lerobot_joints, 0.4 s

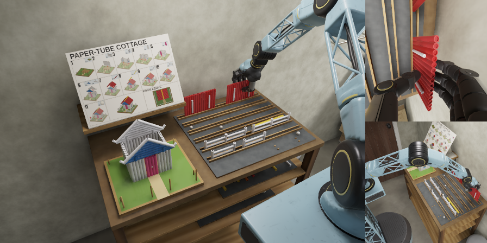R joints 38 60 19 79 -11 18 -19, 900 -364 119, 47 -3 -88, 88 -6 48, 25, tips 0 -25 175, 30 23 178, 0 23 178, -30 23 178. Torso joints 605. Base. Camera -77 489 870, 70 -35 -62, -47 -88 -3
{"j1.pos": 38.5, "j2.pos": 60.0, "j3.pos": 19.5, "j4.pos": 78.7, "j5.pos": -11.4, "j6.pos": 17.5, "j7.pos": -18.6, "grip.pos": 17, "thumb_x.pos": 0.0, "thumb_y.pos": -25.2, "thumb_z.pos": 175.3, "index_x.pos": 30.3, "index_y.pos": 23.2, "index_z.pos": 178.0, "middle_x.pos": 0.0, "middle_y.pos": 23.3, "middle_z.pos": 177.6, "ring_x.pos": -30.3, "ring_y.pos": 23.0, "ring_z.pos": 178.0, "t1.pos": 605.1, "forward.pos": 0.0, "left.pos": 0.0, "turn_left.pos": 0.0}

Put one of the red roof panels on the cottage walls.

{"j1.pos": 35.0, "j2.pos": 60.4, "j3.pos": 16.0, "j4.pos": 73.0, "j5.pos": -11.5, "j6.pos": 30.7, "j7.pos": -16.4, "grip.pos": 17, "thumb_x.pos": 0.0, "thumb_y.pos": -25.2, "thumb_z.pos": 175.3, "index_x.pos": 30.3, "index_y.pos": 23.3, "index_z.pos": 177.9, "middle_x.pos": 0.0, "middle_y.pos": 23.3, "middle_z.pos": 177.6, "ring_x.pos": -30.3, "ring_y.pos": 22.5, "ring_z.pos": 177.9, "t1.pos": 605.1, "forward.pos": 0.2, "left.pos": 0.0, "turn_left.pos": 0.0}
